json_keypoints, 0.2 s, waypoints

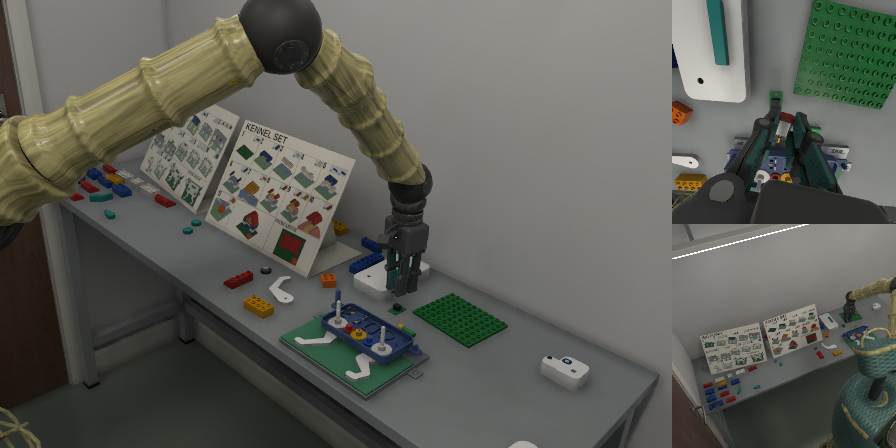R 669 -689 83, 1 0 -100, -51 -86 0, 19. Base. Camera -466 -1082 781, 81 40 -43, 45 -89 3
{"arm": {"points": [668.1, -688.5, 203.0, 679.4, -672.0, 83.1, 659.2, -705.8, 83.0]}, "base": [0.0, 0.0, 0.000]}

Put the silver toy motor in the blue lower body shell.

{"arm": {"points": [619.6, -682.4, 204.8, 627.1, -669.3, 84.8, 612.0, -695.3, 84.8]}, "base": [-0.2, 0.1, 0.000]}
